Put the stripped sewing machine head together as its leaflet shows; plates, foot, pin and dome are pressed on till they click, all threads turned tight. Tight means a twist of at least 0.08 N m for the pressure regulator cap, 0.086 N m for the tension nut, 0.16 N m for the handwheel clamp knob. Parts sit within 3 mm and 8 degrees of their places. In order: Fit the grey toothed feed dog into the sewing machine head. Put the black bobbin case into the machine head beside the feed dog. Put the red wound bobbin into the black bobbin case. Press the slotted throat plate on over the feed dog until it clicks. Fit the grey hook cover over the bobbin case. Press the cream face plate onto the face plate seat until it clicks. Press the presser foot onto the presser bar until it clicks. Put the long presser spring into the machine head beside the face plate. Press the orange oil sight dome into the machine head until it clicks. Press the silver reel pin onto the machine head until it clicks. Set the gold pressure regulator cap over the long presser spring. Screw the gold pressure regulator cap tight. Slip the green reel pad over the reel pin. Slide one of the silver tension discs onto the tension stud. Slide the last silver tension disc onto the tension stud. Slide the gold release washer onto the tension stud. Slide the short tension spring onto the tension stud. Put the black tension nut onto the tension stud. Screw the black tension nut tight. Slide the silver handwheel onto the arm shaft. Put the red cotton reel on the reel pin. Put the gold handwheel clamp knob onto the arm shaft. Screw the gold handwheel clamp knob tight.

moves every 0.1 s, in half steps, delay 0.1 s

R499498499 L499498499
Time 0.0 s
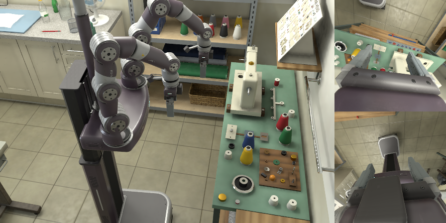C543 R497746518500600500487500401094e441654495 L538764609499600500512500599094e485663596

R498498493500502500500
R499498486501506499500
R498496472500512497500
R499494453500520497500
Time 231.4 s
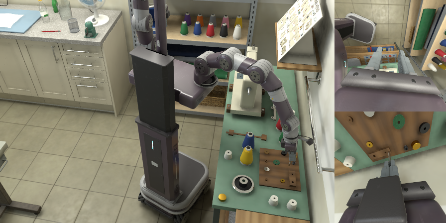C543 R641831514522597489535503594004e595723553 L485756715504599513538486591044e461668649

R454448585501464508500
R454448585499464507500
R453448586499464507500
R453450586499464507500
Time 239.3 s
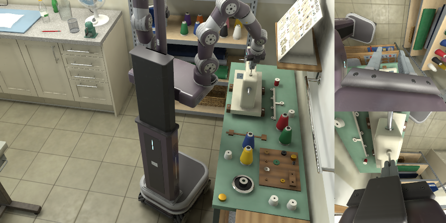C543 R608778633499597526400500496004e562672608 L485756715504599513538486591044e461667650

R500496500500500500510
R500496500500500500509
hold
hold
R497492500
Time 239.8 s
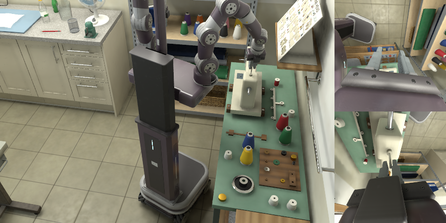C543 R608778633499597526400500496013e562672608 L485756715504599513538486591044e461667650

R497480500
R499466499500500500531
R500450494
R501470477496502502512
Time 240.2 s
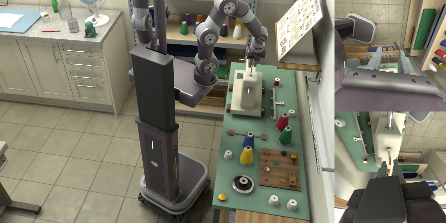C543 R608772633499597526400500496044e557670607 L485756715504599513538486591044e461667650

R505518449490504502500
R511556427487506499500
R512572420486508501500
R512574417486508501504
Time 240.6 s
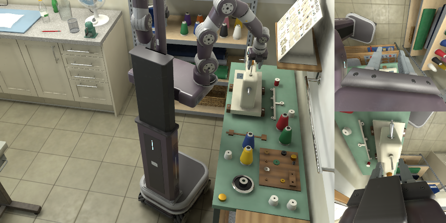C543 R609775624499598521400500499046e561671606 L485756715504599513538486591044e461667650

R512572417487508499500
R514572418487508499500
R515570420489508498500
R518568420489506498504
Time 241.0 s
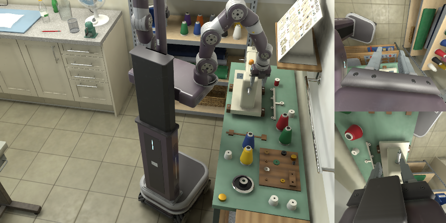C543 R613793604499599512400499505050e577679599 L485756715504599513538486591044e461667650

R523568416489506498500
R526566419490506496500
R529566419491506498500
R531564420493506499503
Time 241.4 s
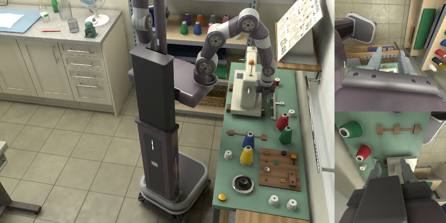C543 R618808586501600506400500510054e589689590 L485756715504599513538486591044e461667650

R533564420494506498500
R533564420494506498500
R535562421494506498500
R539562423494504498500
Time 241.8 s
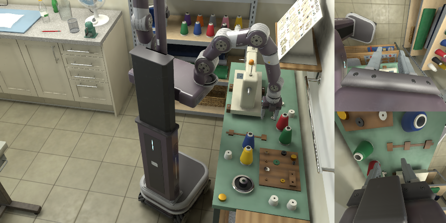C543 R624820571501600503401501514057e596700581 L485756715504599513538486591044e461667650

R544562424497504497500
R547558426497504497500
R550556429496504499500
R551552433496504499500
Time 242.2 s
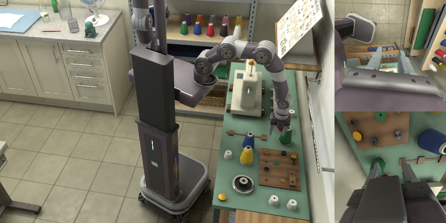C543 R635835552502600501402501517057e604720568 L485756715504599513538486591044e461667650

R550546440499504499500
R548538449499504499500
R544530453497502500500
R539524462499502501500
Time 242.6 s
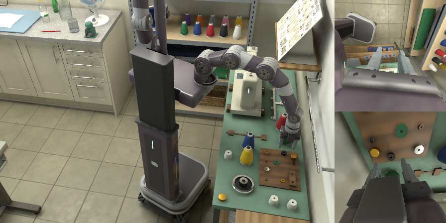C543 R645844541501600501402501520057e607733564 L485756715504599513538486591044e461667650

R532518473
R524514482
R515508489499500499500
R508504494
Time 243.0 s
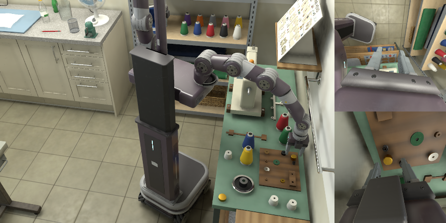C543 R652849533500600500402499521057e608746562 L485756715504599513538486591044e461667650

hold
hold
hold
hold
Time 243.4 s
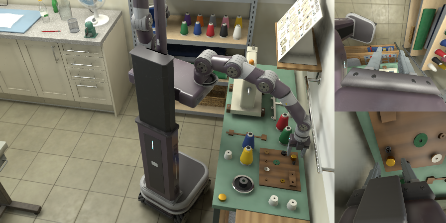C543 R653849533500600500402500521057e608747562 L485756715504599513538486591044e461667650

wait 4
R499496501
hold
hold
hold
R497510503499502501486
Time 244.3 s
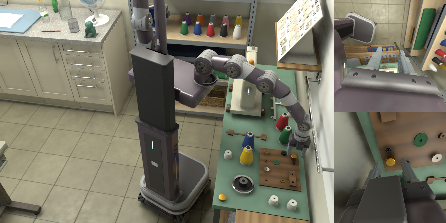C543 R653849533500600500402500521057e608747562 L485756715504599513538486591044e461667650

R498520506499502501485
R499526504
R499526501
R497522503
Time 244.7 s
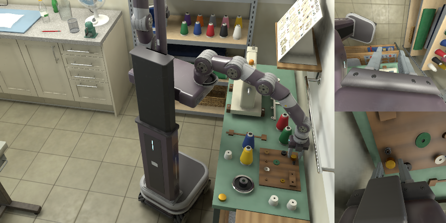C543 R653855533499600500402499522042e608753562 L485756715504599513538486591044e461667650

R499512501
R499504501
hold
hold
R499498501500500500460
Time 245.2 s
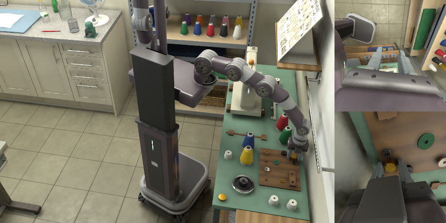C543 R653857533499600500402499522042e608755562 L485756715504599513538486591044e461667650

R497498500500500500460
R497498500500500500469
hold
R499494501
